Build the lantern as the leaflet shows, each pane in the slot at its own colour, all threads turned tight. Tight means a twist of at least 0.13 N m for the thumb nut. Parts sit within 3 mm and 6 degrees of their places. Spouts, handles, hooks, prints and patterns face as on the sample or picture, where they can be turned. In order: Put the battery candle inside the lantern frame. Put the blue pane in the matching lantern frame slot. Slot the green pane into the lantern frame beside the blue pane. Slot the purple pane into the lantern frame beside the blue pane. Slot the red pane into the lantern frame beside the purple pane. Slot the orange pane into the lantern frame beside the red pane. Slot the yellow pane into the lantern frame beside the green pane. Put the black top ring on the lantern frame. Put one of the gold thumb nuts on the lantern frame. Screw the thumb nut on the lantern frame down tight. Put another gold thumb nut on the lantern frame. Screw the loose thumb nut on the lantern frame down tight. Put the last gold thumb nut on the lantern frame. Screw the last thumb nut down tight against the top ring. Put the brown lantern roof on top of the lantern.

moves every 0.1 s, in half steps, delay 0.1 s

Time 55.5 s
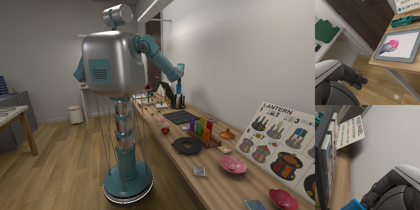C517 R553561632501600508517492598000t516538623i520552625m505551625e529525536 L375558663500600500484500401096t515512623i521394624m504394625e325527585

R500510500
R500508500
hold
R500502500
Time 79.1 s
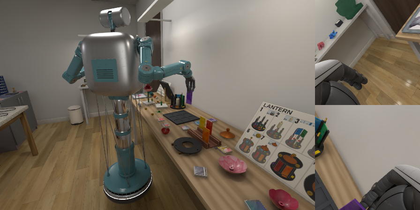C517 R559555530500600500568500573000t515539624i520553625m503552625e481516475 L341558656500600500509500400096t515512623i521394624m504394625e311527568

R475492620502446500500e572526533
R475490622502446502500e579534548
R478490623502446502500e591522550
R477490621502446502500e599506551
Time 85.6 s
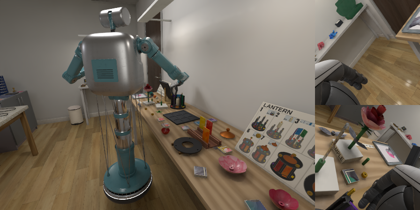C517 R540584628497600502422496563019t515529625i521563625m504563626e533523552 L341558656500600500509500400096t515512623i521394624m504394625e311527568

R498428500497500496500
R498448502497500496500
R500472502498500498500
hold
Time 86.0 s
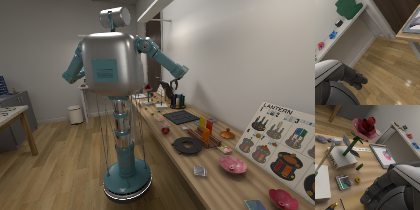C517 R540570628500600500422500563030t515524625i521569625m503569626e538518549 L341558656500600500509500400096t515512623i521394624m504394625e311527568

R500500500
hold
hold
B497501495
B490503482
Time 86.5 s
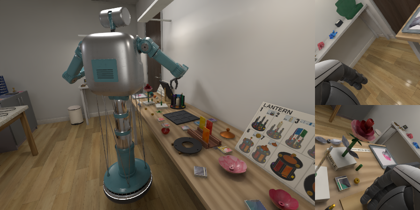C517 R540569628500600500422500563030t515524625i521569625m503569626e538518549 L341558656500600500509500400096t515512623i521394624m504394625e311527568

B480507464
B472511449
B468513441
B468513441
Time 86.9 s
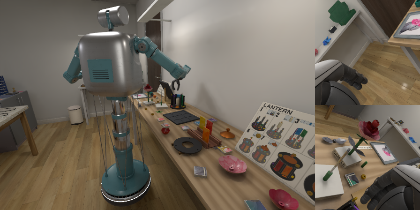C517 R544569610500600500429500570030t515524625i521569625m503570626e534518531 L349558656500600500499500400096t515512623i521394624m504394625e310527572

B472511448
B479508462
B490504481
hold
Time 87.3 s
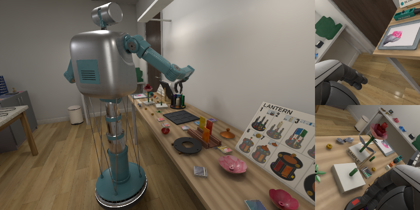C517 R545569578500600500440500580030t515524625i521569625m503570626e524518502 L360558654500600500484500401096t515512623i521394624m504394625e309527577

hold
hold
hold
hold
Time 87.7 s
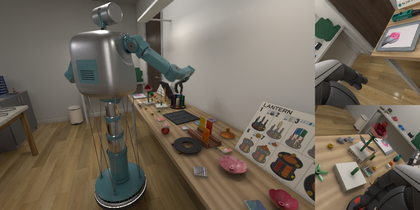C517 R546569578500600500441500581030t515524625i521569625m503570626e524518501 L361558655500600500483500401096t515512623i521394624m504394625e309527578

hold
hold
R505500483500508500500
R512500460500518500500
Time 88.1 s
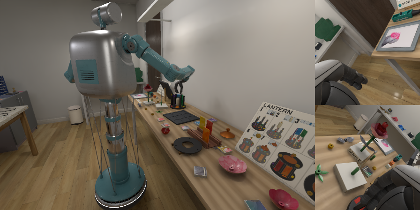C517 R546569577500600500441500581030t515524625i521569625m503570626e524518501 L360558655500600500483500401096t515512623i521394624m504394625e309527578

R521502430500532500500
R528504408500542500500
R533504391500550500500
R534502383500556500500
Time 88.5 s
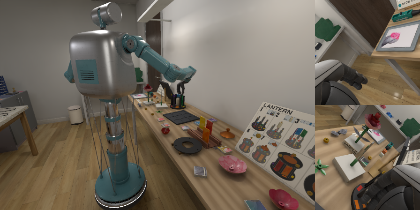C517 R550569564500600500459500591030t515524625i521569625m503570626e522516486 L360558655500600500483500401096t515512623i521394624m504394625e309527578

R535502379500556500500e447494397
R537504378500556500500
R537506378498556500500
R537506378498558500500
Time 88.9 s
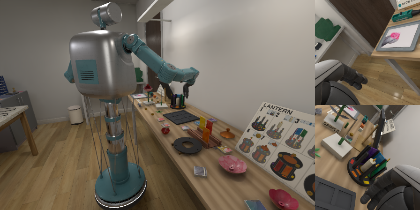C517 R557569539500600501498499600030t515524625i521569625m503570626e512515464 L360558655500600500483500401096t515512623i521394624m504394625e309528578

R536506376498558500500
R537504378500556500500
R537504378500556500500
R537504378498558500500
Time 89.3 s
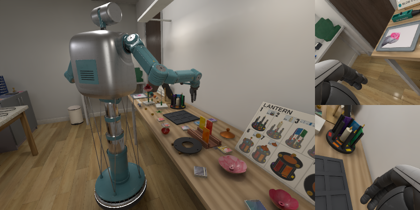C517 R565570514500600501539499592030t515524625i521569625m503570626e498515453 L360558655500600500483500401096t515512623i521394624m504394625e309527578

R537504378498558500500
R537504380498556500500
R537506380498556500500
R535508383498556498500
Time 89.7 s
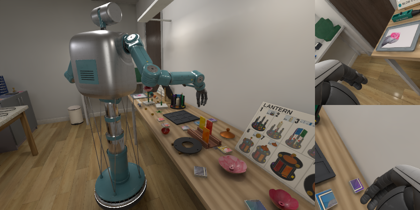C517 R572571488500600500573500568030t515524625i521569625m503570626e489515448 L360558655500600500483500401096t515512623i521394624m504394625e309527578

R531522394500550498500
R526538413500540500500
R516548449498524500500
R507546483
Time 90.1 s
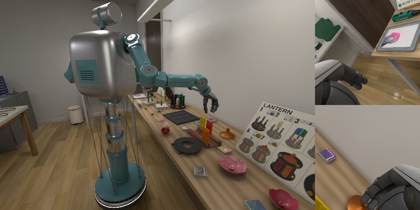C517 R578574468500600501591500541030t515524625i521569625m503570626e487516448 L360558655500600500483500401096t515512623i521394624m504394625e309527578

R502530500
R500510502500500500500
hold
hold
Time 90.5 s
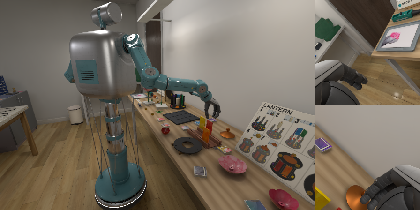C517 R580581463500600500594500534030t515524625i521569625m503570626e488519450 L360558655500600500483500401096t515512623i521394624m504394625e309527578

R500500500
hold
R498512500t500507500i500495500m501494500
R498532502
R499548504t500507500i500495500m500494500
R501548504t500506500i500495500m500494500
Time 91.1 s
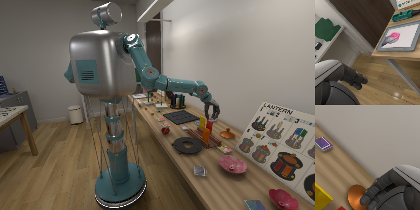C517 R579584464499600500594500534021t515529625i521566625m504565626e488520451 L360558655500600500483500401096t515512623i521394624m504394625e309527578

R498536502t500505500i500495500m500494500
R500518500t500505500i500495500m500494500
Rt500506500i500494500m500494500
Rt500506500i500494500m500494500
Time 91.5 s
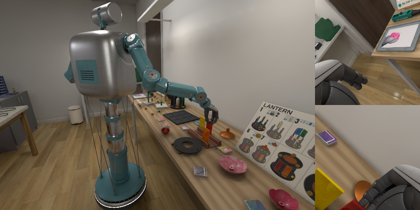C517 R579592464500600500594500534008t515535625i521560626m504558626e490522454 L360558655500600500483500401096t515512623i521394624m504394625e309527578

Rt500506499i500494499m500494499
Rt500502499i500494500m500498499
Rt501509497i500497499m500497498
Rt501515495i500494497m500495497
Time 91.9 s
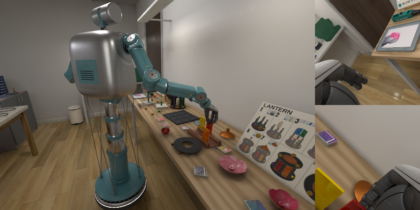C517 R580592464500600500594500534001t515538625i521554626m504554626e490522454 L360558655500600500483500401096t515512623i521394624m504394625e309527578

Rt502519493i499490495m500493497
hold
hold
R500474500
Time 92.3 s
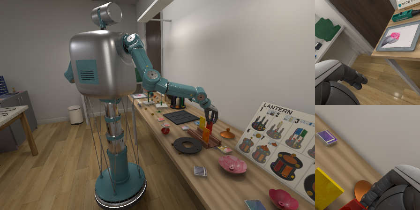C517 R580592464500600500594500534000t515540625i521554626m503554626e490522454 L360558655500600500483500401096t515512623i521394624m504394625e309527578

R500446500
R500414500
R498392502
R498380511
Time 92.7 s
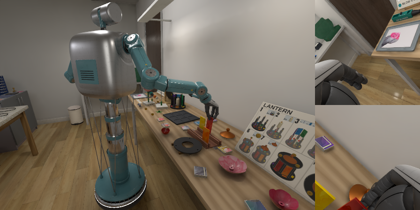C517 R580582464500600500594500534000t515541624i521555626m503554626e488519450 L360558655500600500483500401096t515512623i521394624m504394625e309527578

R494382523
R485400555e492490491
R475424583500500500500e495514509
R470454604500502498500
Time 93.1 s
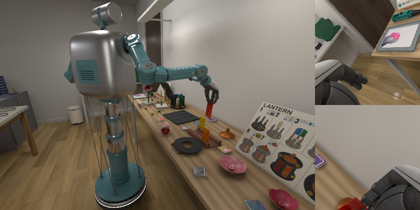C517 R578558470500600500594500534000t515541624i521555626m503554626e486512444 L360558655500600500483500401096t515512623i521394624m504394625e309527578

R468478615
R467494621502502500500
R467496623t501516494i499489495
R465496623502502500500
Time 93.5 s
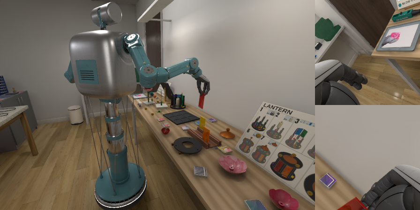C517 R571552493501600500594499533000t515541624i521555626m503554626e487517448 L360558655500600500483500401096t515512623i521394624m504394625e309527578

R465496621
R465496621500502500500
R467496621500502500500
R467496621502502500500
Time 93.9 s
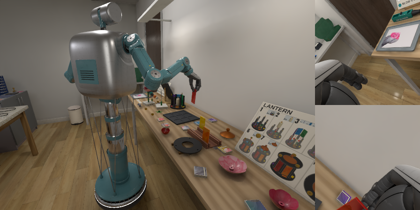C517 R564551519501600500595499531000t515541624i520555625m503554626e495522457 L360558655500600500483500401096t515512623i521394624m504394625e309527578

R465496619502502500500
R465496619
R467496621500502500500
R467496621
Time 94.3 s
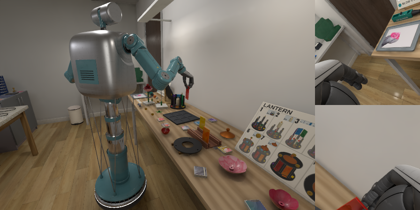C517 R557550544502600500595498530000t515541624i520555625m503554626e506526472 L360558655500600500483500401096t515512623i521394624m504394625e309527578

R465496621502502500500
R463496622
R463496622502500500500
R465494621502502498500
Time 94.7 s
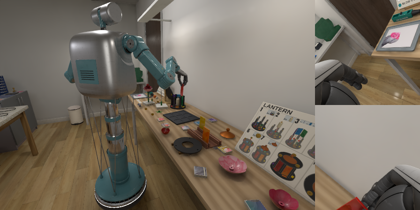C517 R550549569503600500596498528000t515541624i520555625m503554626e512529495 L360558655500600500483500401096t515512623i521394624m504394625e309527578

R465494621
R465496623
R465498619502502500500
R467512611
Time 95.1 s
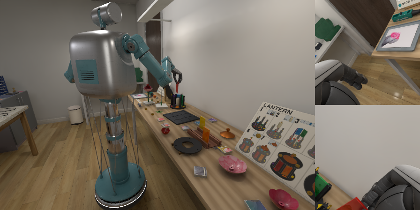C517 R543548595503600500596497527000t515541624i520555625m503554626e510529520 L360558655500600500483500401096t515512623i521394624m504394625e309527578

R473528596
R483542559
R494544523
R498530502t500515494m501493496
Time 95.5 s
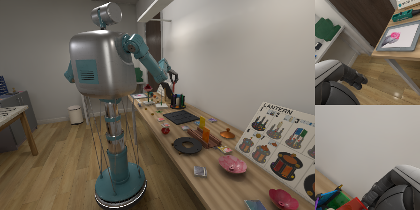C517 R537553614504600500597496526000t515541624i520555625m503554626e504527537 L360558655500600500483500401096t515512623i521394624m504394625e309527578

R500512498
hold
hold
hold
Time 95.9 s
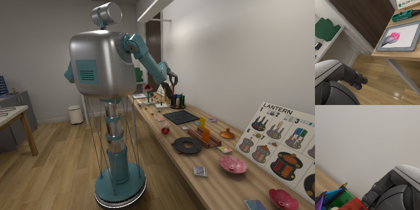C517 R537557615504600501596496526000t515541624i520555625m503553626e503528537 L360558655500600500483500401096t515512623i521394624m504394625e309527578

R500508498498496498500
R498518500497490496500
R496522501497486496500
R496518501498488498500
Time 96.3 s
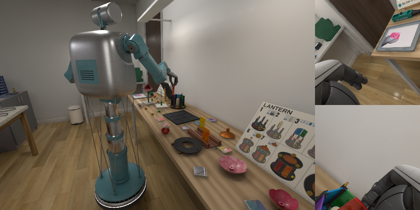C517 R537559615505600500596495529000t515541624i520555625m503553625e503528536 L360558655500600500483500401096t515512623i521394624m504394625e309527578

R498510500
R500504500498498500500
hold
hold
